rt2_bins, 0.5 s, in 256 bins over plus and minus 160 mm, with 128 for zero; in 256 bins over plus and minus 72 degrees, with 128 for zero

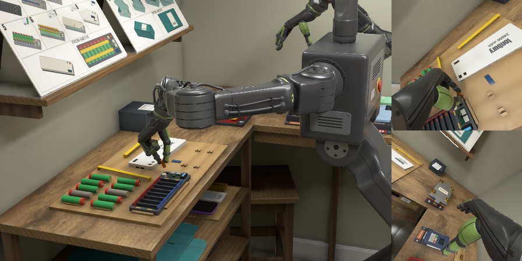R 267 -381 267, 0 0 -100, 100 0 0, 96, tips 15 -12 123, 21 106 124, 4 106 125, -13 107 122, -28 104 102. L 477 222 55, -26 -2 -96, -96 -9 27, 0, tips 15 -35 124, 16 -55 126, 6 -45 63, -10 -43 56, -22 -41 51. Base. Camera -307 1585 721, 41 -84 -35, -90 -43 -3

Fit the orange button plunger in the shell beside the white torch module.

0 128 128 128 128 128 128 0 128 128 128 128 128 128 128 128 128 128 128 128 128 128 128 116 139 129 128 130 127 255 128 128 128 128 128 128 128 128 128 128 128 128 128 128 128 128 128 128
